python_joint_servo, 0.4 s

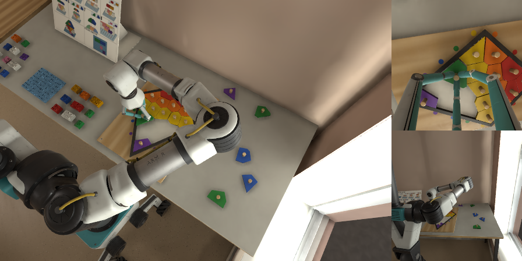R joints 114 30 -105 118 -89 75 -58, 436 -8 44, 7 4 -100, 82 -57 4, 10, tips 0 -12 199, 9 5 199, -10 6 199. Torso joints 200. Base. Camera 207 -473 941, 31 25 -92, 60 -80 -1
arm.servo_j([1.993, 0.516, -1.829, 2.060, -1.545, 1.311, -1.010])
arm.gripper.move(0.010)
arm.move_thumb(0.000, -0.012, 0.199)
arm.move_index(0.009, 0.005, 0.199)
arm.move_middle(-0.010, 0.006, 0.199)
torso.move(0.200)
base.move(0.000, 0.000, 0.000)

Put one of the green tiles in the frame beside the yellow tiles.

arm.servo_j([1.986, 0.518, -1.831, 2.056, -1.545, 1.308, -1.015])
arm.gripper.move(0.000)
arm.move_thumb(0.000, -0.007, 0.197)
arm.move_index(0.001, 0.001, 0.196)
arm.move_middle(-0.003, 0.001, 0.196)
